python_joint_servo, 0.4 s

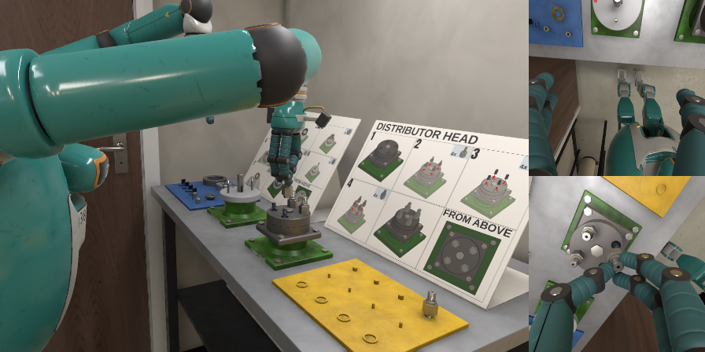R joints 104 41 -72 75 100 -98 -156, 518 -85 173, -5 -2 -100, -84 -54 5, 0, tips 0 -10 145, 12 10 147, -12 2 144. L joints 109 64 -67 99 -68 104 -27, 432 173 275, 0 0 -100, 0 -100 0, 126, tips 0 75 145, 12 -74 147, -12 -74 147. Torso joints 478. Base. Camera 109 -726 355, 48 85 -23, 87 -49 2
right.servo_j([1.808, 0.713, -1.264, 1.309, 1.752, -1.719, -2.716])
right.gripper.move(0.000)
right.move_thumb(0.000, -0.010, 0.145)
right.move_index(0.012, 0.010, 0.147)
right.move_middle(-0.012, 0.002, 0.144)
left.servo_j([1.904, 1.117, -1.165, 1.731, -1.191, 1.814, -0.467])
left.gripper.move(0.126)
left.move_thumb(0.000, 0.075, 0.145)
left.move_index(0.012, -0.074, 0.147)
left.move_middle(-0.012, -0.074, 0.147)
torso.move(0.478)
base.move(0.000, 0.000, 0.000)

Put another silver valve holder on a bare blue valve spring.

right.servo_j([1.795, 0.691, -1.280, 1.291, 1.746, -1.723, -2.662])
right.move_thumb(0.000, -0.003, 0.142)
right.move_index(0.012, 0.000, 0.143)
